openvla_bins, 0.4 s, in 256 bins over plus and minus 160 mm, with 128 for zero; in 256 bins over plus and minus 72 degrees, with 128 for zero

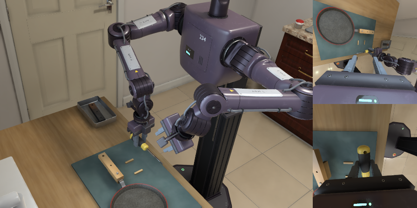R -71 162 1400, -8 80 59, 74 -35 58, 33. L 23 121 1067, -41 34 85, -44 -89 15, 50. Base. Camera 1042, 7 -80 -60

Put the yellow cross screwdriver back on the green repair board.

128 129 131 128 135 133 0 128 128 128 128 128 128 115 128 128 128
